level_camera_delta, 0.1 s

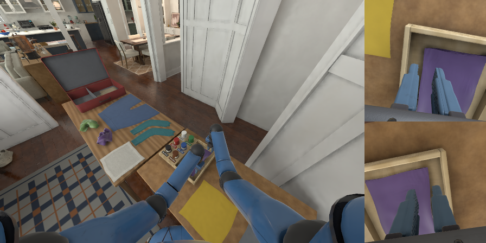R 207 790 516, 0 100 0, 75 0 -66, 22. L 77 790 361, 0 100 0, -75 0 66, 22. Base. Camera 877, -1 69 72, 100 1 0

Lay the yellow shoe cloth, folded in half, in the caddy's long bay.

R501500496500501500528 L499500498500501500528 B500500500
